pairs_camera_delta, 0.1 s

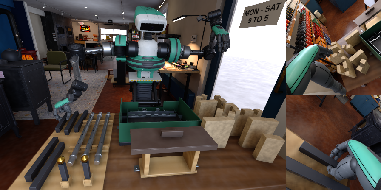R -455 136 757, -5 93 37, -98 1 -17, 19, tips 15 31 124, 23 66 125, 6 65 125, -10 40 65, -21 39 59. L 429 -274 786, -4 92 38, -12 -38 92, 96, tips 15 12 123, 21 -106 124, 4 -106 125, -13 -107 122, -28 -104 102. Base. Camera 455, 4 -92 -38

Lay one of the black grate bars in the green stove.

R: position x=+0 y=+0 z=+0 grip=-18 thumb thumb_x=+2 thumb_y=+16 thumb_z=-5 index index_x=-1 index_y=-7 index_z=-2 middle middle_x=+0 middle_y=-6 middle_z=-3 ring ring_x=+0 ring_y=+0 ring_z=-3 little little_x=+1 little_y=+0 little_z=-2 | L: position x=+0 y=+0 z=+0 | base forward=+0 left=+0 turn_left=+0.0
